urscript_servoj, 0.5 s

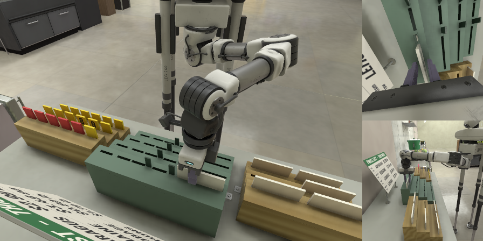R joints -45 108 89 89 72 91 63, 789 -14 187, 0 0 -100, -95 31 0, 25. Torso joints 648. Base. Camera 1110 -39 623, -77 -3 -64, -5 100 1
servoj([-0.7777, 1.8856, 1.5527, 1.5490, 1.2544, 1.5919, 1.1076])
rq_move(197)
set_torso([0.648])
set_base([0.000, 0.000, 0.0000])

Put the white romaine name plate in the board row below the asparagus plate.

servoj([-0.7831, 1.9139, 1.5235, 1.5248, 1.2278, 1.6277, 1.1251])
set_base([0.000, 0.000, 0.0002])
